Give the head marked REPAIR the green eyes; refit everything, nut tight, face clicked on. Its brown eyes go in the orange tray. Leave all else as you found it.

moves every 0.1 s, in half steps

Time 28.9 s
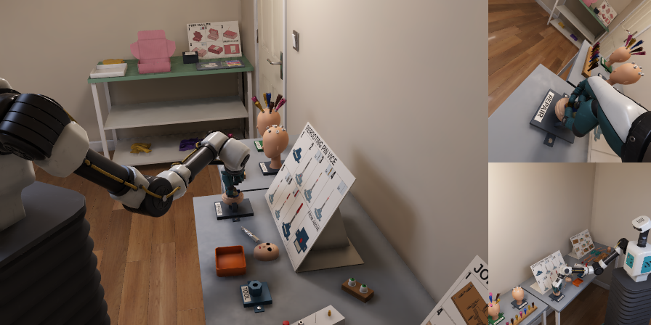C525 R479678574499600505485495599002t518533606i518558607m506544569r490540562l479539556e435628488

Rm500500497r500500497
Rm500500497r500500497l500501498
hold
Rm500500497r500501497l500501498
hold
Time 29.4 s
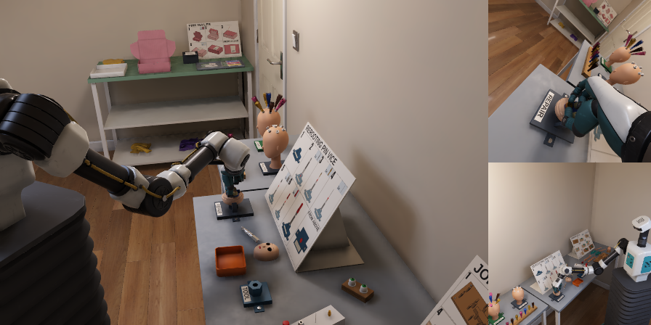C525 R479678574499600505485495599002t518534606i519558608m506544566r490540558l479540553e435628488

hold
Rm500501498r499501499l500501499
hold
hold
Rr500502499
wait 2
Ri500499499m500500501r500499501l500500501
Rt500498500i500504500m500500502r500498502l500499502
Ri500505500m500500503r500498503
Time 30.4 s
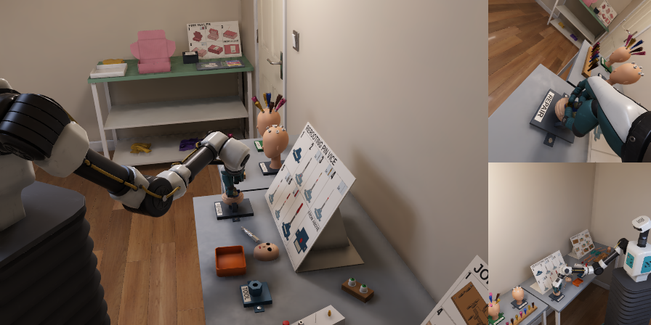C525 R479678574499600505485495599003t518534606i518559608m506545563r490542556l478541552e435628487

Rt501498500m500500503r500499503l501499502
Ri499502500l501500502
Rm500500502r500500502
Rt501500500i499499500
Rt501502499i501496499m500500502r500500501l500500501
